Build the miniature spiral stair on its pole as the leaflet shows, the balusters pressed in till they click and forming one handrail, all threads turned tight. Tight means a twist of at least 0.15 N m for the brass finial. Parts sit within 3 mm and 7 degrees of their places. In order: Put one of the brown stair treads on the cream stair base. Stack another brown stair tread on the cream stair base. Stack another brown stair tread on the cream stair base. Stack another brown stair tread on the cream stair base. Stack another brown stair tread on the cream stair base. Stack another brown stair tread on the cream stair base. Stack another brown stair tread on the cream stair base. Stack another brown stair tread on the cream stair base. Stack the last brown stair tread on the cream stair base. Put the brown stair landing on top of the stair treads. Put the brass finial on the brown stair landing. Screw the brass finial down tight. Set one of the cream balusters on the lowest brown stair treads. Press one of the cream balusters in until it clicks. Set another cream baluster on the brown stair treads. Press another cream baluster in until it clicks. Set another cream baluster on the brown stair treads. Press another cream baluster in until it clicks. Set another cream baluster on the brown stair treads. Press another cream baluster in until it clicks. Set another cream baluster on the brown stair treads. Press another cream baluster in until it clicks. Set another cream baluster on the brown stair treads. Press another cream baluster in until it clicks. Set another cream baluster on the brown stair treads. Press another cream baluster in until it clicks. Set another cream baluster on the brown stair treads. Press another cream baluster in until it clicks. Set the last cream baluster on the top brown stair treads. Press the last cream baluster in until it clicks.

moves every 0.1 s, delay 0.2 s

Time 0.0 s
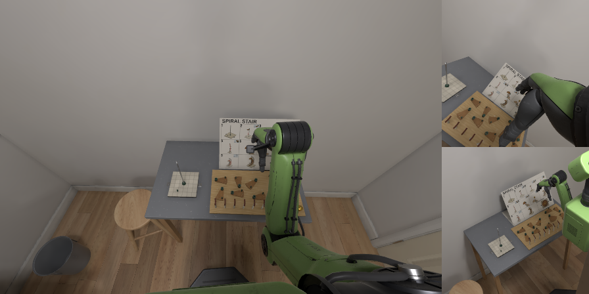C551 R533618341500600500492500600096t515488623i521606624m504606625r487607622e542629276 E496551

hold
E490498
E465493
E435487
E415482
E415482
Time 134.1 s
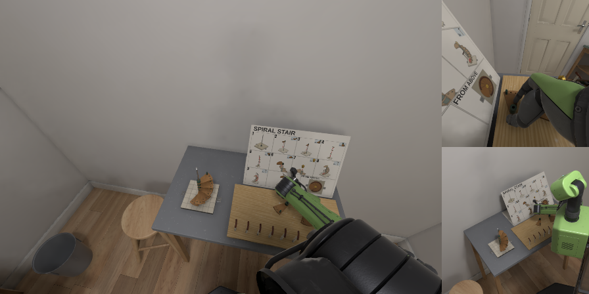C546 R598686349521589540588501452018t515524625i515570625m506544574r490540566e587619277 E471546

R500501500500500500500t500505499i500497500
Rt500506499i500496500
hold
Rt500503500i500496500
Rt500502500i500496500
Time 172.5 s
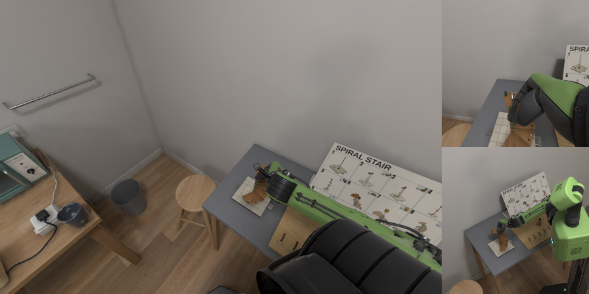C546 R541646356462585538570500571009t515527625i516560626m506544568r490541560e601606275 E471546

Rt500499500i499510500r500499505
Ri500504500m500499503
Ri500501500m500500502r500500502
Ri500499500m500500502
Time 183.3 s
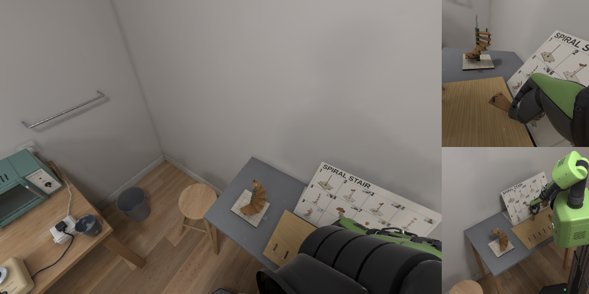C546 R612696320473596496491502600002t516535624i516560626m507545563r490543555e614590262 E471546

R467503537501520498500
R467498535501520498500
R466493533501521499500
R467487530501521499500
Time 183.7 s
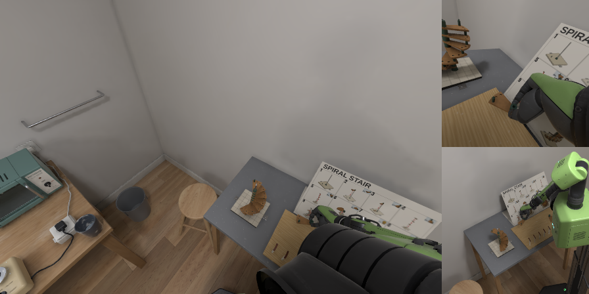C546 R598697335476597503520502598002t516535624i516560626m507545563r490543555e611595264 E471546

R469483527502521499500
R470479523502521500500
R471475519502521500500
R472471516502521500500
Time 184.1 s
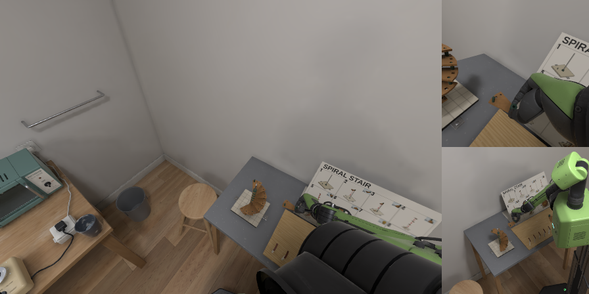C546 R586692346478597512546500589002t516535624i516560626m507545563r490543555e608599266 E471546

R474468512503521501500
R476466508503521501500
R478464503502521501500
R480461499503521501500
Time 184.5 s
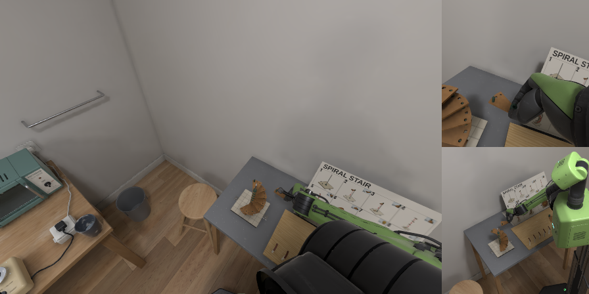C546 R574679353482596521571497570002t516535624i516560626m507545563r490543555e604604269 E471546

R482459495503520501500
R485461491502519501500
R487464489502518501500
R492472491502514501500
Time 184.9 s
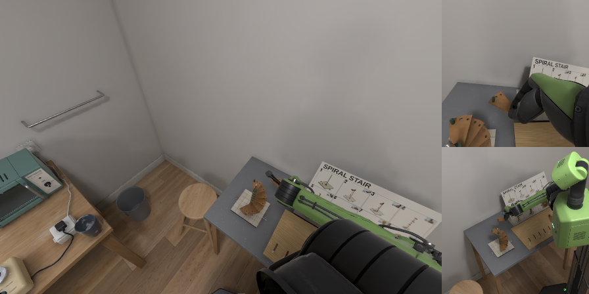C546 R566660351489594531590496543002t516535624i516560626m507545563r490543555e600608273 E471546

R495481493501509500500
R498491496500504500500
hold
hold
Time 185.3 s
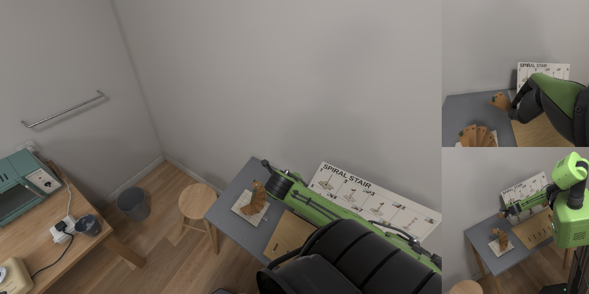C546 R563652349493594534595496529002t516535624i516560626m507545563r490543555e597610275 E471546

B500500502
B500500512
B500500529
B500500545
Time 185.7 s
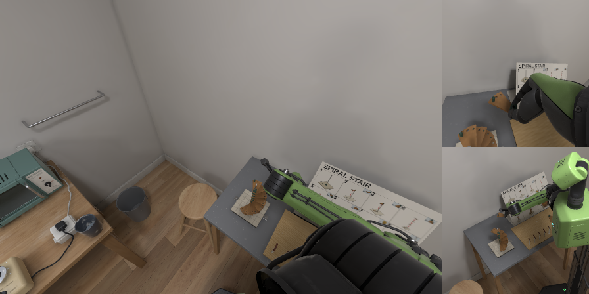C546 R563652349493594534596496529002t516535624i516560626m507545563r490543555e597610275 E471546

B500500552
Rt502509497i501489496 B500500548
R499499500 B500500534
hold
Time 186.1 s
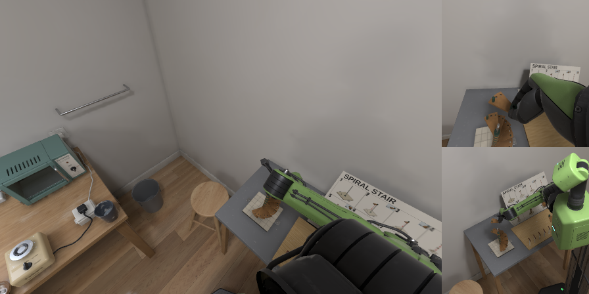C546 R563652348493594534596496529002t516535624i516560626m507545563r490543555e598610275 E471546

R502500498
hold
hold
hold
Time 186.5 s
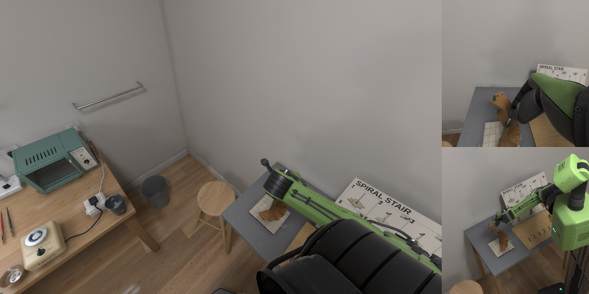C546 R563652348493594534596496529003t517534624i516559625m507545563r490543555e597610275 E471546

hold
R499503500500497500500t500511497
R500507499500494500500
R500507499500493500500
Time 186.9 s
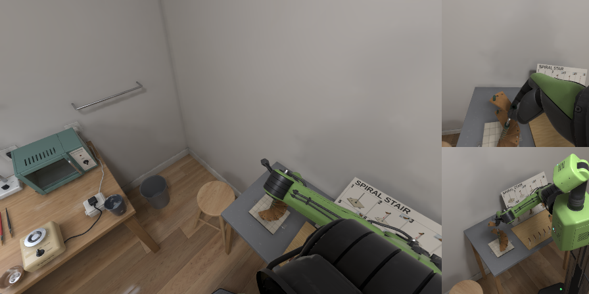C546 R563652348493594534595496531003t517534624i516559625m507545563r490543555e598610275 E471546

R500505500500495500500
R499503501500497500500
hold
hold
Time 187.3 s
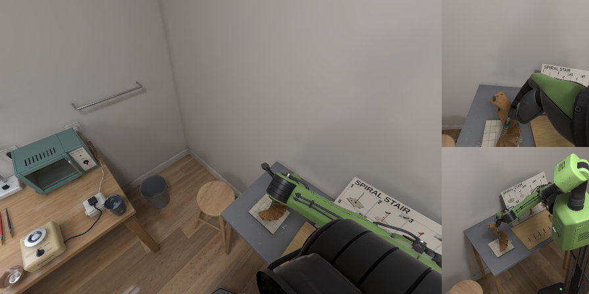C546 R563655348490594533592497538003t516534624i516559625m507545563r490543555e600608273 E471546

hold
hold
R500505500e500505500
R500512500e500512500
R499516500e500517500
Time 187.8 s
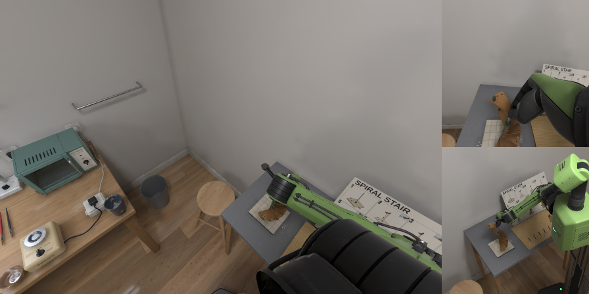C546 R563655349490594533592497538003t516534624i516559625m507545563r490543555e600608273 E471546

R499514500e500514500
Rt500510497
hold
hold
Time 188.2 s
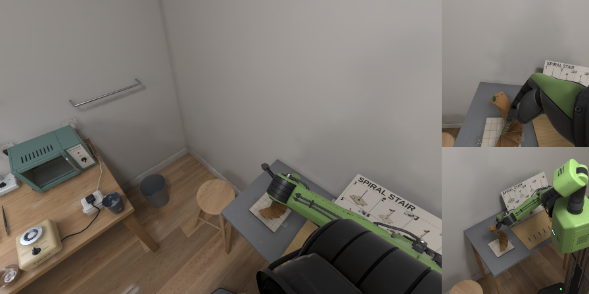C546 R563655348490594533592497538003t516534624i516559625m507545563r490543555e600608273 E471546

R500503499e500502500
R500510500e501509500
R500517500e500517500
R500519500e500520500
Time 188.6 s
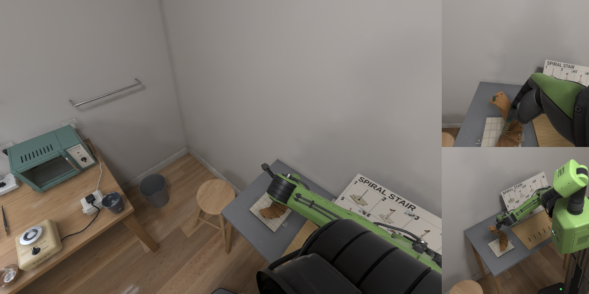C546 R563655348490594533592497538003t516534624i516559625m507545563r490543555e600608273 E471546

R499516500e500517500
R499509500e500510500
hold
hold
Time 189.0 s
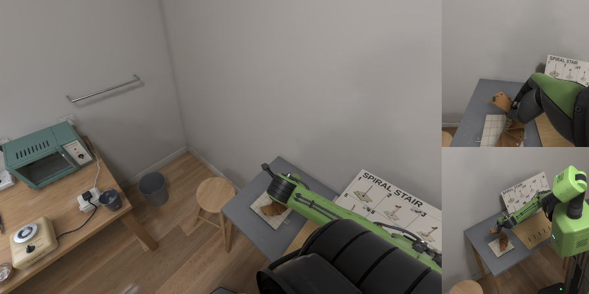C546 R563655348490594533592496538003t516534624i516559625m507545563r490543555e600608273 E471546

R500500500500502501500
R500500500501504501500
R500500500
hold
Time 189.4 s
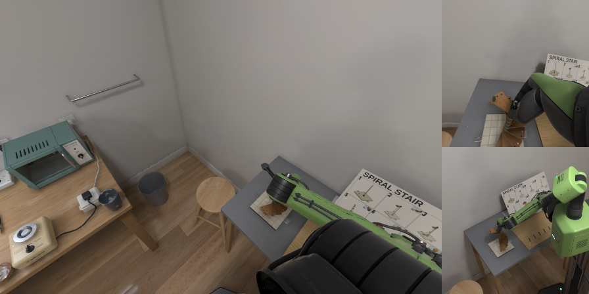C546 R563655348490594534593497536003t516534624i516559625m507545563r490543555e599609273 E471546

R500500499500500500500
hold
R499500500
hold
R500502500t499510497
R500505500e500505500
